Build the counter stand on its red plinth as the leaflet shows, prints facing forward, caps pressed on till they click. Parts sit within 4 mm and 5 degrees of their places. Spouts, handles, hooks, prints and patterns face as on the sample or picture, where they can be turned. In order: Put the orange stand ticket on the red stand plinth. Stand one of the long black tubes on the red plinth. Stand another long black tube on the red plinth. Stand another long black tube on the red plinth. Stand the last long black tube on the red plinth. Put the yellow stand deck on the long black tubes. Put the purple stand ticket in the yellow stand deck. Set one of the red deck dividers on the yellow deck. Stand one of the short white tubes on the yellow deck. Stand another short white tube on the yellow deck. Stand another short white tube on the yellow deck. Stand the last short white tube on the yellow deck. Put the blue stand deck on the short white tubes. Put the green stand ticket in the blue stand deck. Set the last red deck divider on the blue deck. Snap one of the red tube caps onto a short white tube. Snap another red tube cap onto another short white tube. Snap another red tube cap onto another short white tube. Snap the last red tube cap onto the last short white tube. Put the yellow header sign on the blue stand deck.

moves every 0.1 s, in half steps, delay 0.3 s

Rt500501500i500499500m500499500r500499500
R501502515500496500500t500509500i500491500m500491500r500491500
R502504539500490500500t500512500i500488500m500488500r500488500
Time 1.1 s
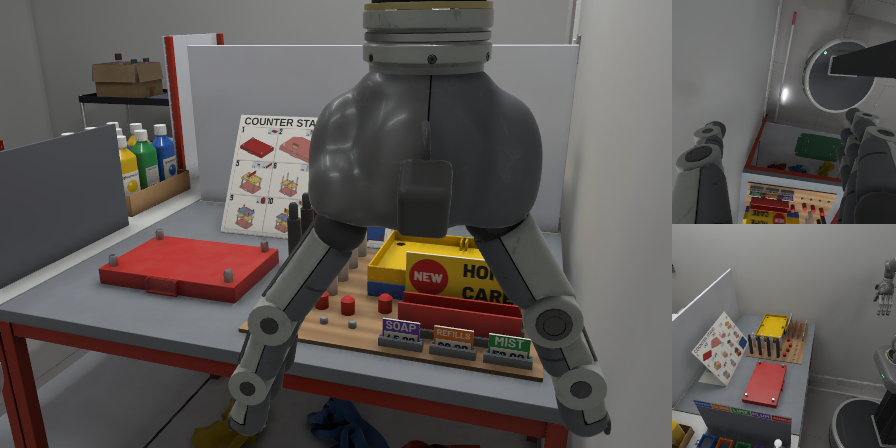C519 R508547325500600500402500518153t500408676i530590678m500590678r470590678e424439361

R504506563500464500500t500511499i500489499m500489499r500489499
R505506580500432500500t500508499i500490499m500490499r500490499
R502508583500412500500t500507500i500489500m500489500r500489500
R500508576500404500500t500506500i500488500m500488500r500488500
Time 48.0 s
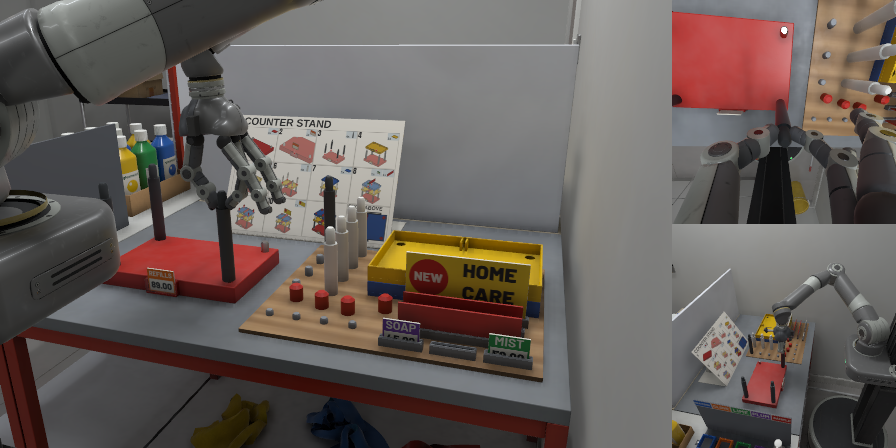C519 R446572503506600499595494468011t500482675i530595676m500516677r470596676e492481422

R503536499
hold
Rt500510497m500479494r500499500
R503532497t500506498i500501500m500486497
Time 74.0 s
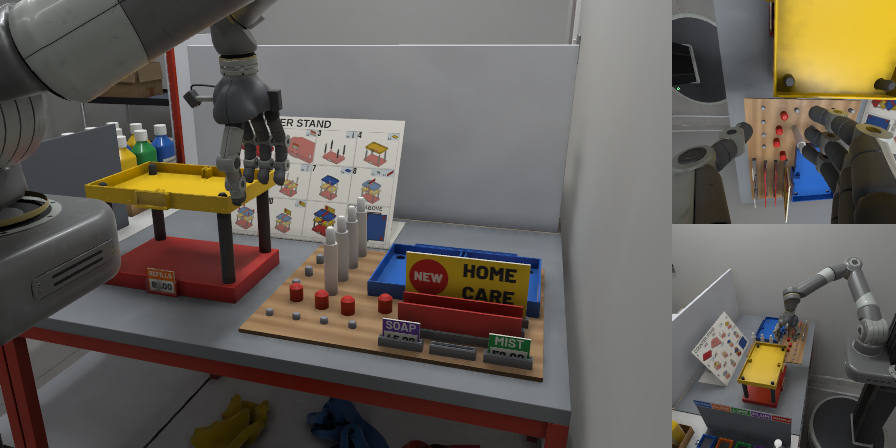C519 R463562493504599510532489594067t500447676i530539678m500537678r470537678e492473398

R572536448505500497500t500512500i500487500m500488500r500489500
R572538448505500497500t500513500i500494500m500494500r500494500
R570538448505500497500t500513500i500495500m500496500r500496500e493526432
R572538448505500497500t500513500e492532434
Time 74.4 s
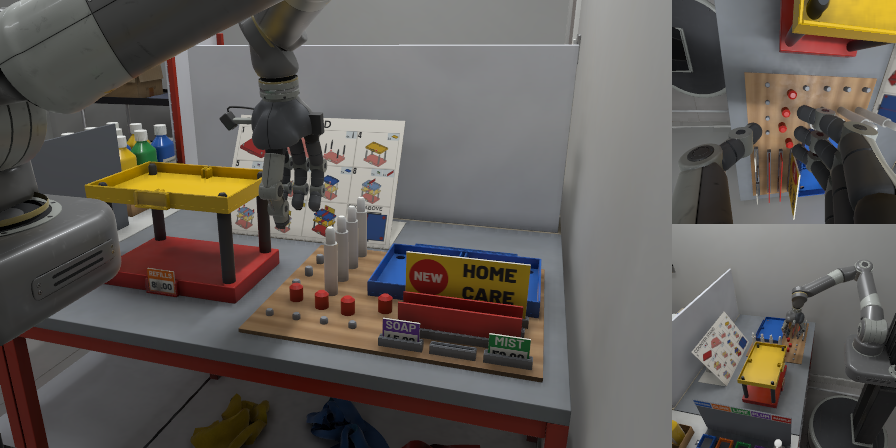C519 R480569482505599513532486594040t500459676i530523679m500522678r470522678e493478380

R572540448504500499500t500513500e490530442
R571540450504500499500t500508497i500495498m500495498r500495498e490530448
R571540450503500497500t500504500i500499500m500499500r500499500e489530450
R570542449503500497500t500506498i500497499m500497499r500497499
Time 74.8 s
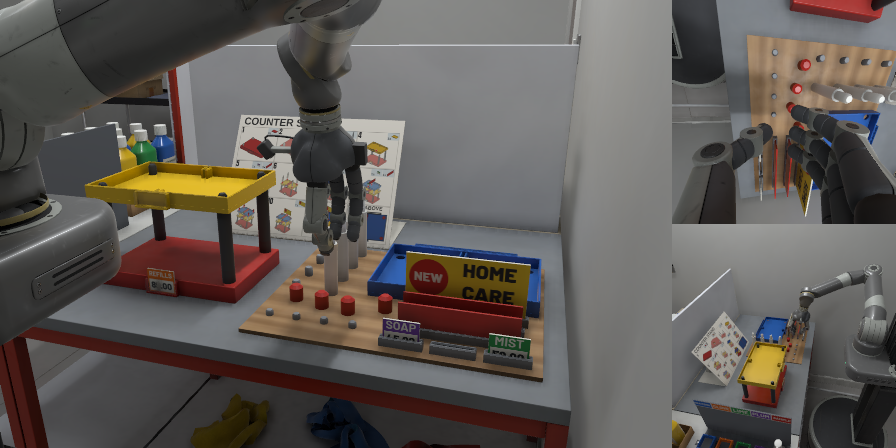C519 R498579469506598518532481593018t500476676i530517679m500517678r470517678e491485361

R566546453t500514495i500494498m500494498r500494498
R561552455503500499500t500501500i500501500m500501500r500501500
R547552465t500497502e499536478
R525546481e504532493
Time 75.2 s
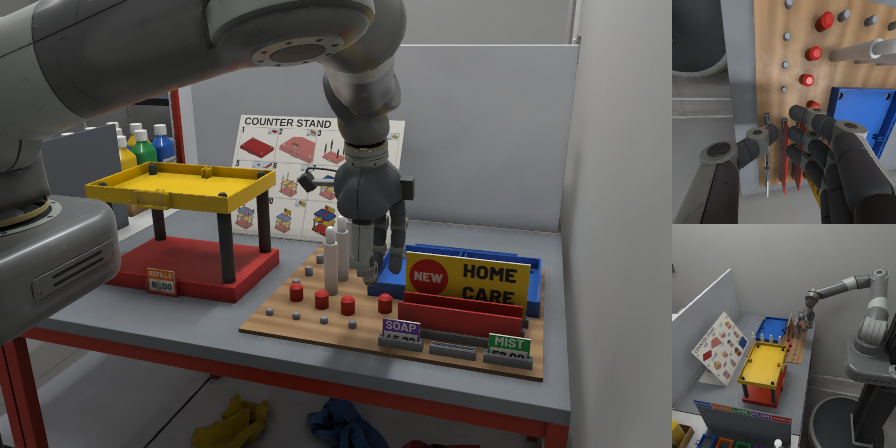C519 R514589457507598520531479593005t500485674i530513677m500513677r470513677e489492352

R508530494e504520499
R502512501
R500502500
hold
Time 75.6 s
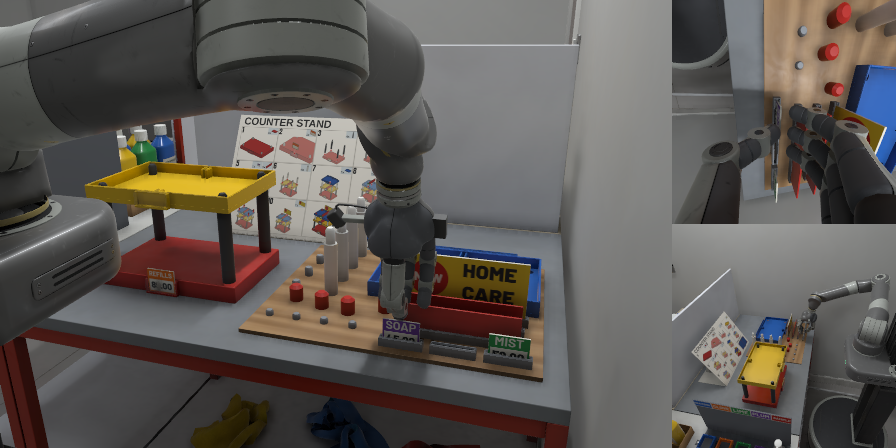C519 R521599453507597521531478592010t500482676i530515678m500515678r470515677e489499349

hold
hold
R500512500500502500500
R498526499
R497532501
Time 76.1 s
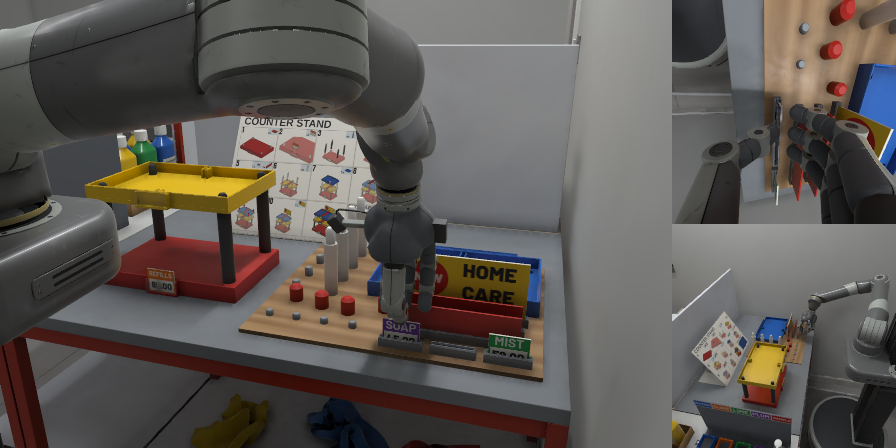C519 R521599452507597521531478592010t500482676i530515678m500515678r470515678e489499349

R499528502
R500516500
hold
hold
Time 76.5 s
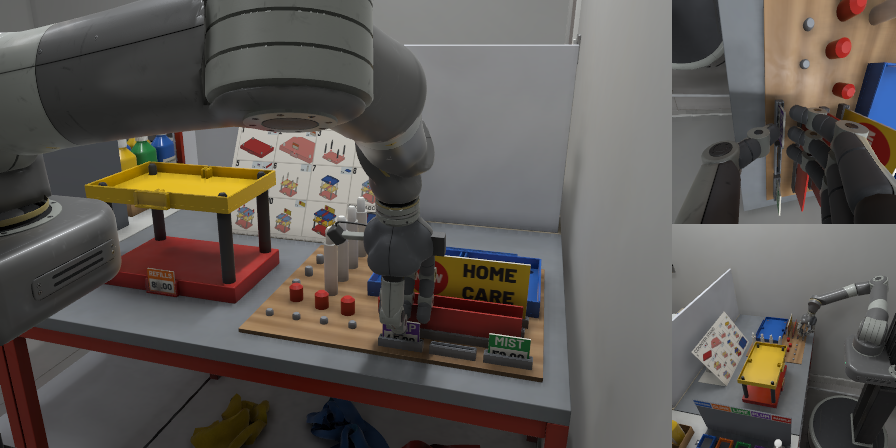C519 R521605453507597521532478592010t500482676i530516678m500515678r470515678e490502350

hold
Rt500504500i500496500m500497500r500497500
Rt500505500m500496500r500496500
Rt500505500i500495500
Rt500505500i500495500m500496500r500496500
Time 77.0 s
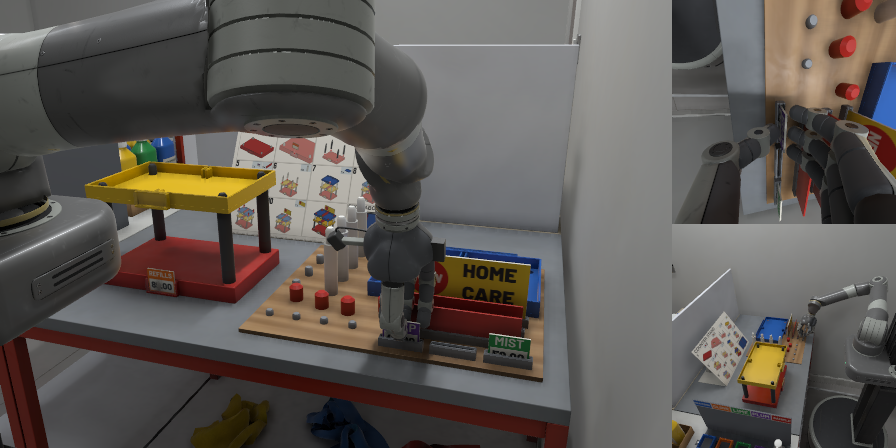C519 R521606452507597521532478592010t500482676i530515678m500515678r470515678e490502350

Rt500505500i500495500m500496500r500496500
Rt500500499i500499500
Rt500504498i500498499m500499499r500499499
Rt500510495i500496497m500497498r500497498
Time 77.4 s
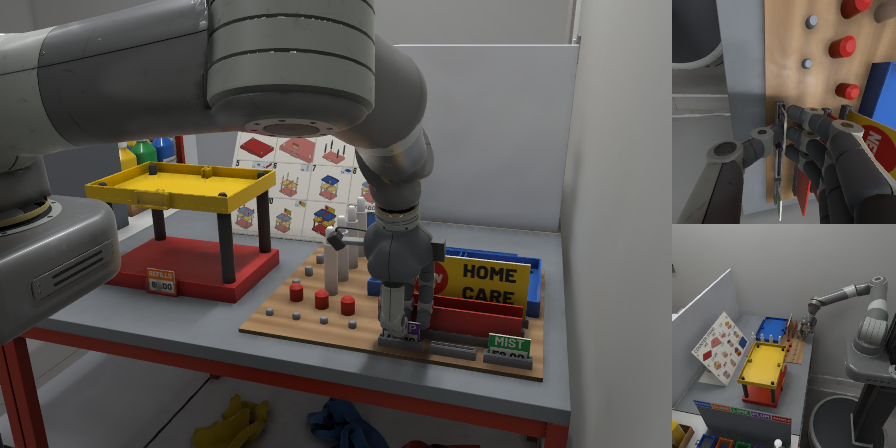C519 R521606452507597521532478592001t500487676i530510678m500511678r470511678e490502350

Rt500515493i500493497m500495498r500495498
Rt500515493
R500496500t500514494m500494498r500494498
R500482500r500493497
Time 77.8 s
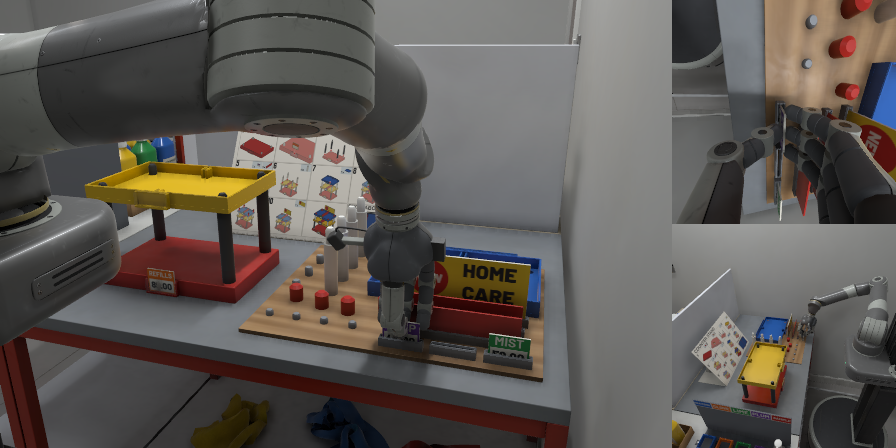C519 R521606452507597521532478592000t500488676i530509678m500510677r470510678e490502350

R497464501t500513494e494486494
R489450507
R478440514
R458436526
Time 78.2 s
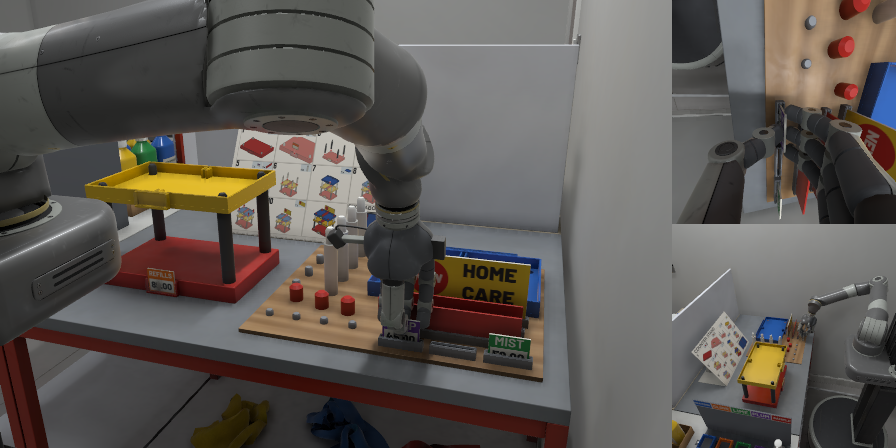C519 R521603452507597521532478592000t500489675i530509678m500510678r470510678e489500349

R439436539e499464516
R429440544e503470524
R426444545e503468528
R425446547e505468535
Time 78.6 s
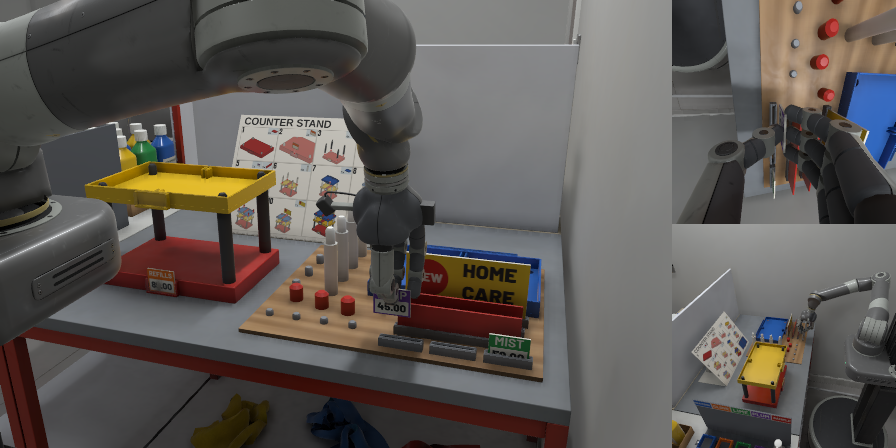C519 R513590457508597521532477592000t500489675i530509678m500510678r470510677e488492351

R425448547499500502500e508470540
R425448547e507472542
R423448548e506470546
R423448548e506472551
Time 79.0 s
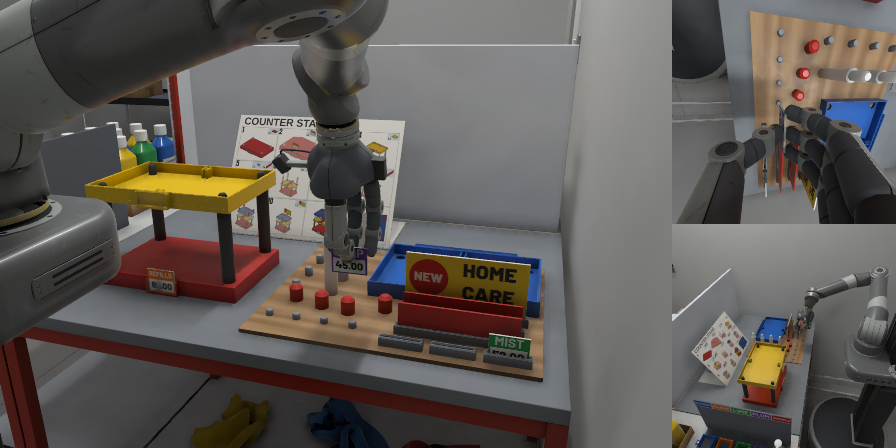C519 R497577467508597521532478592000t500489675i530509678m500510678r470510677e489484358

R423450548e507474555
R425450547e504472558
R423452546499500502500e503472562
R420454545e499474567
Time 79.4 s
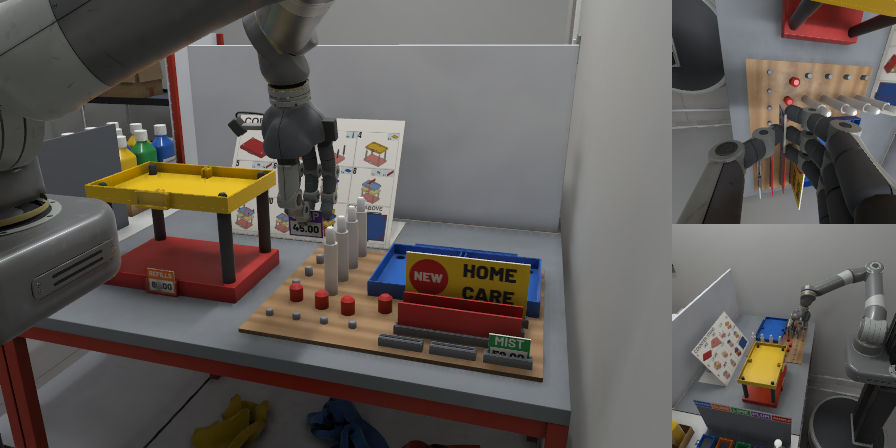C519 R480566478508598521532478592000t500489675i530509678m500510678r470510677e490477370

R417458546e497476571
R413468545e496478575
R410476542e492480580
R407482539499498502500e489482583
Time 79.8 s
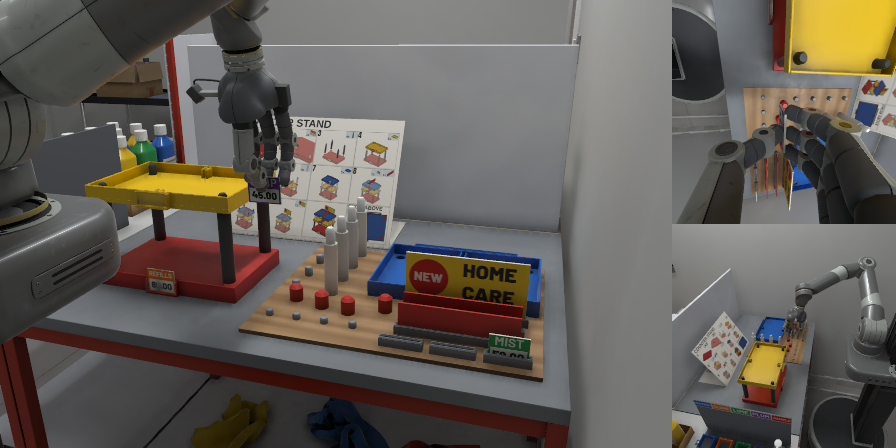C519 R462555488507598520532479592000t500489675i530509678m500510678r470510677e490471385

R404488535e486484586
R403492533e480484586
R402496528e476488585
R403504527e473492586
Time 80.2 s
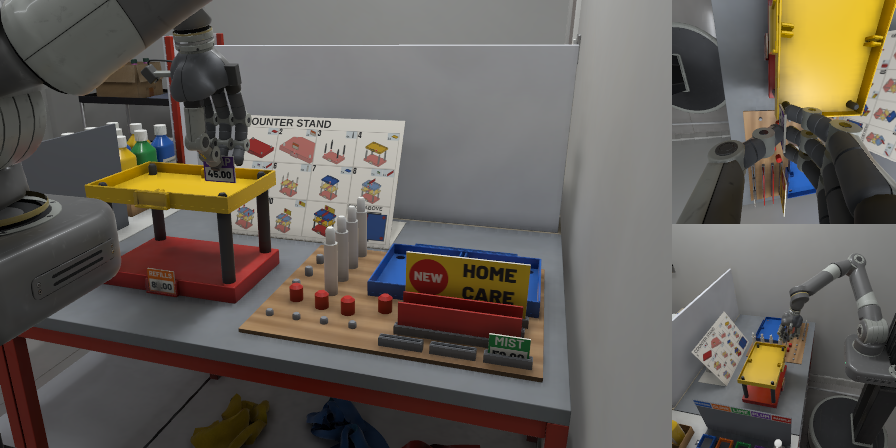C519 R442550497507598520532479592000t500489675i530509678m500510678r470510677e488466403

R410514523499500502500e472496583
R440526516e482504561
R470530507e494512536
R491520501
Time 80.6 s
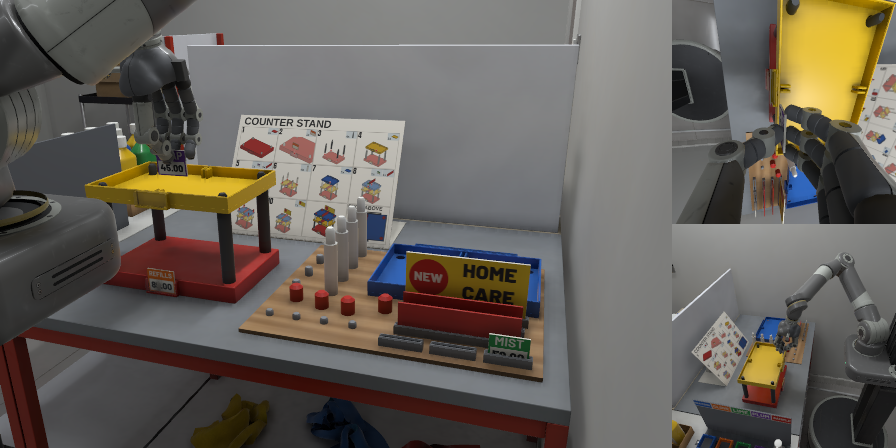C519 R420550504507598519532479593000t500489675i530509678m500510678r470510677e481463423

hold
hold
hold
hold
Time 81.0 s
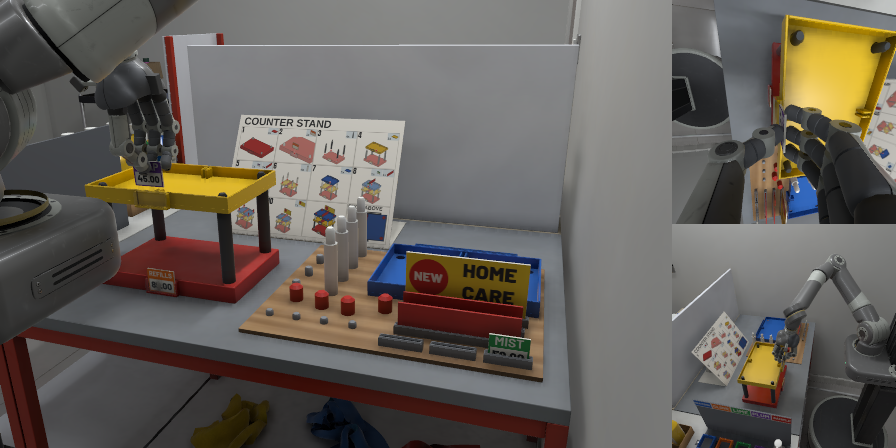C519 R414555505507598519532480593000t500489675i530509678m500510678r470510677e481465428

R500512500498502499500
R501524498496504501500
R500528500
R500528500
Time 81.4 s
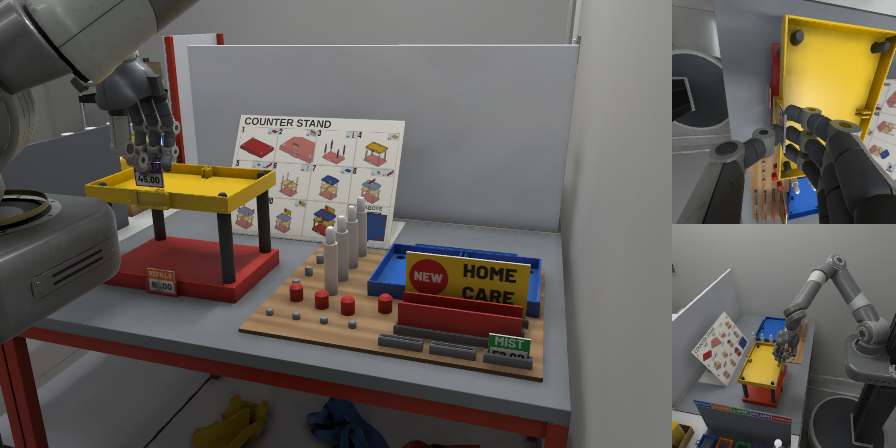C519 R414555505506598519532480593000t500489675i530509678m500510678r470510677e481465429

R500528500t500512495m500493497
R500524500
R500514500
hold
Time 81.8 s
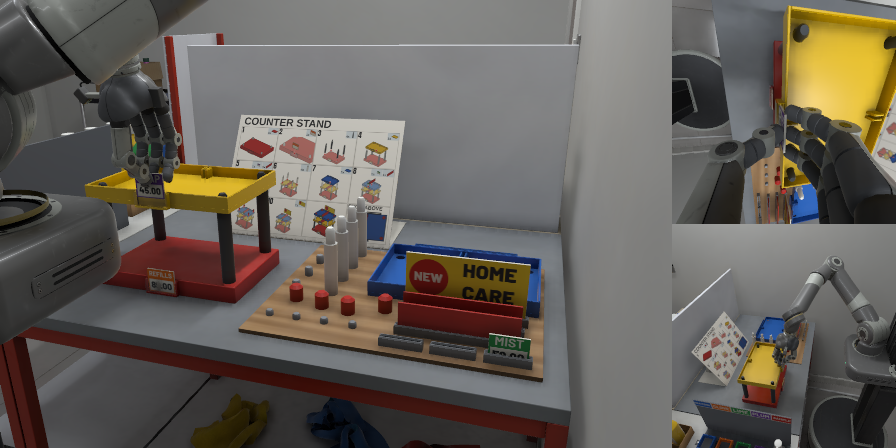C519 R414562505506598517534482592000t500489675i530509678m500510678r470510677e481467431

R501504498
hold
Rt500509496i500495498m500495498r500495498
Rt500503498i500498499m500498499r500498499
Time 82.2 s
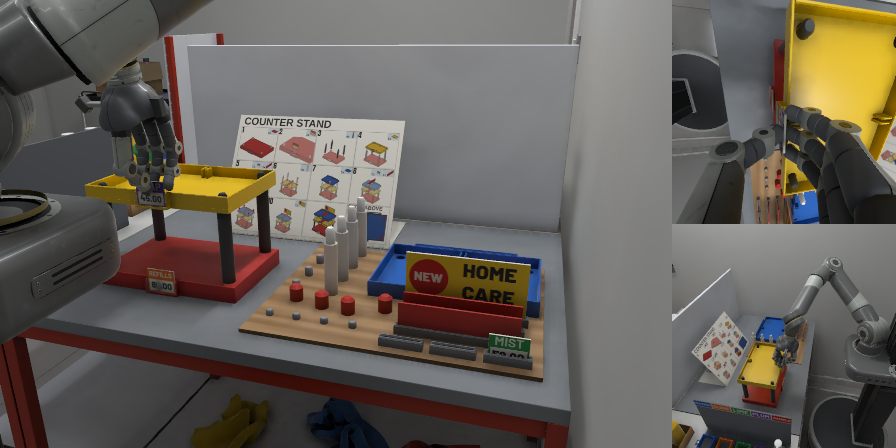C519 R414564505506598517534481592000t500489676i530509678m500510677r470510677e481468432

Rt500499500i500501500m500501500r500501500
Rt500498500i500502500m500502500r500502500
Rt500497500i500503500m500503500r500503500
Rt500496500i500504500m500504500r500504500
Rr500503500
Rt500497500i500503500
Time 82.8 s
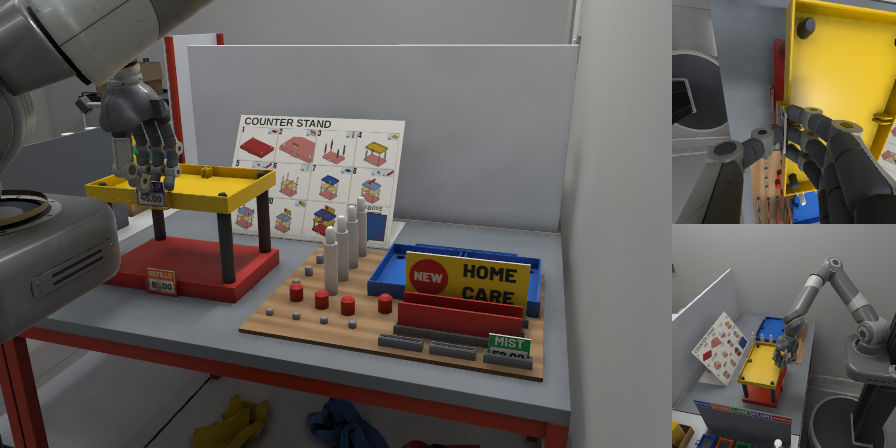C519 R414564505506598517534482592003t500486676i530511678m500512677r470512677e481468432

R500494500i500502500
R500474500e501496492
R507456498
R541460484
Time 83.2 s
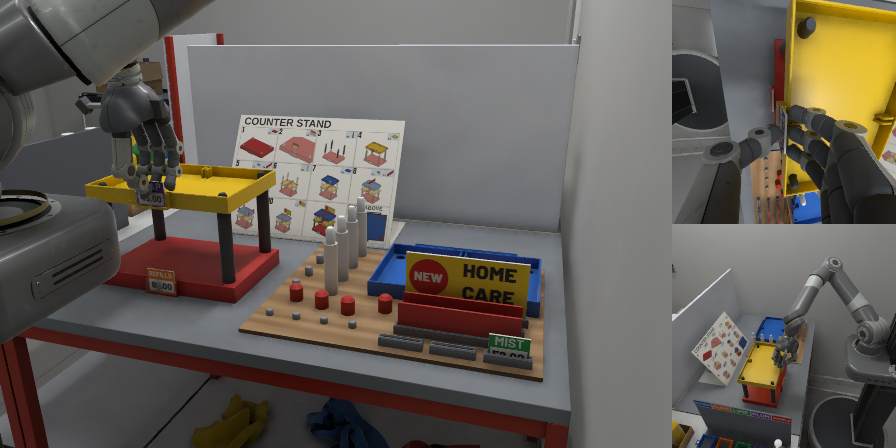C519 R414564505506598517534482592009t500483676i530515678m500515678r470515677e481468432

R577474471m500501500e528496417
R597494467r500501500e535510406
R602508466e530514409
R599516468e525516411
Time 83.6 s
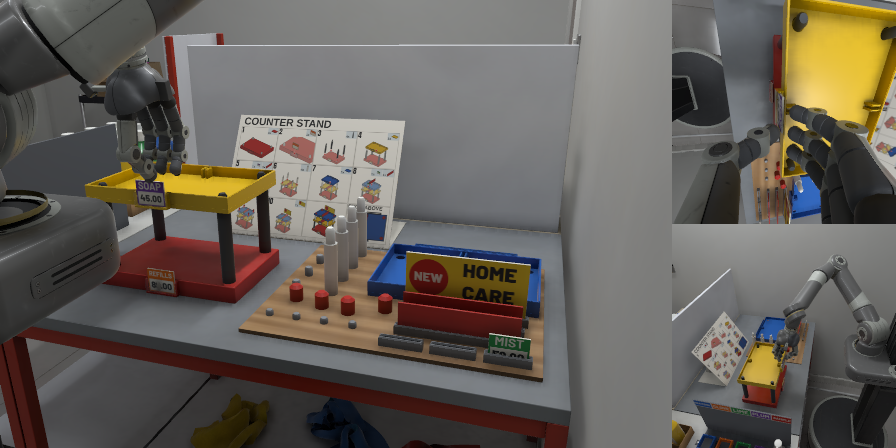C519 R422556502507598517534481592010t500482676i530516678m500515678r470515677e484466420

R600516466498500499500e518516413
R601516462e511514415
R599516463e508514420
R596520465e504514425
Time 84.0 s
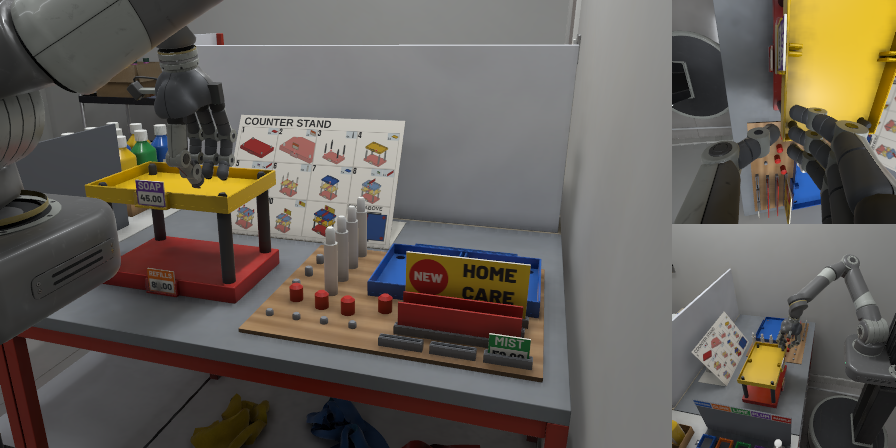C519 R445559494506598517533482592011t500482676i530516678m500516678r470516677e490470400

R598524465e502516431
R599528463e500518437
R595530462e499518441
R592532463500498500500e498520449
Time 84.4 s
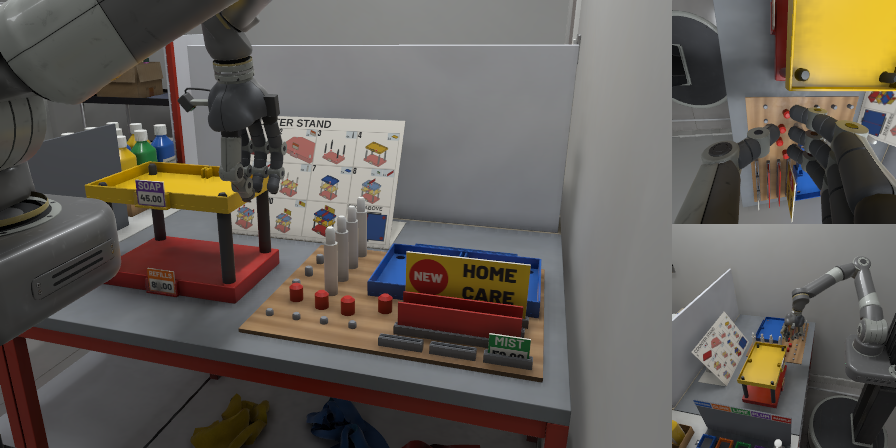C519 R467563486506598517533482593011t500482676i530516678m500516678r470516677e491474382

R594532464e498522455
R594532464e498522461
R594532464e499522466
R594532464e499522470
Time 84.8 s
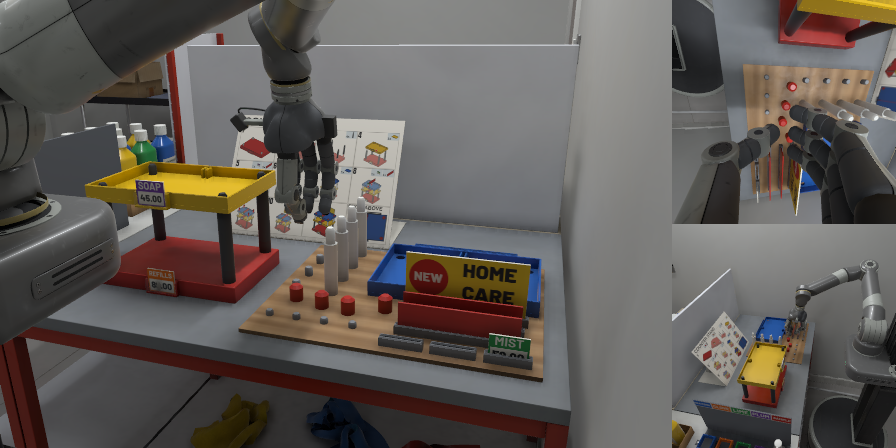C519 R488570478505598517533482593011t500482676i530516678m500516678r470516677e491479370

R594532464e502524475
R594532464e503526480
R595534462e503526484
R592536463e506528489
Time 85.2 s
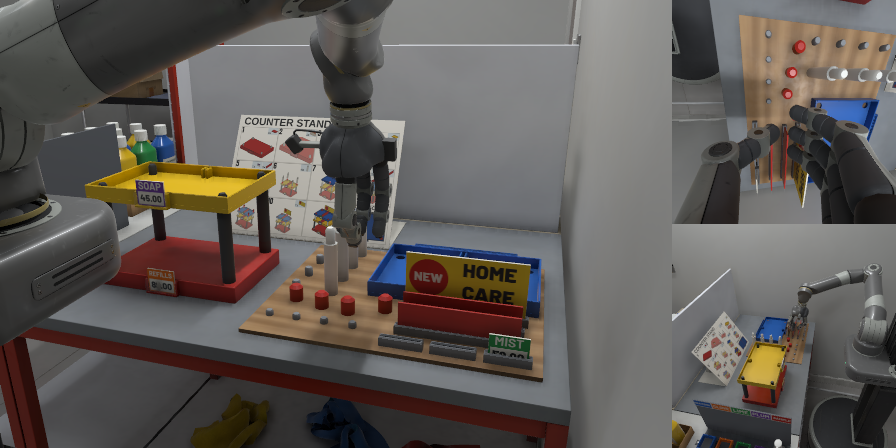C519 R510577470505598517533482593011t500482676i530516678m500516678r470516677e491484363

R592536465e508528494
R587544466e509534497
R580550470e511540499
R553550480
